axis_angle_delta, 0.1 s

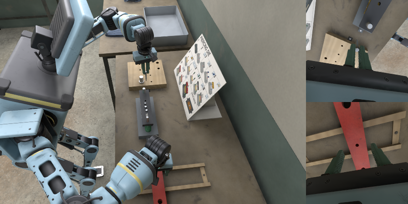R 496 -339 895, 0 0 -100, -100 0 0, 66. L 498 160 1027, 0 0 -100, -97 -22 0, 10. Base. Camera 446 -709 1757, 7 66 -75, 99 -11 -1

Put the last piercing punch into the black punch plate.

right position: 0.0 0.0 0.0
left position: -0.8 -6.0 1.1; rotation: -0.22 0.04 -0.97 1.5; gripper: 0.0
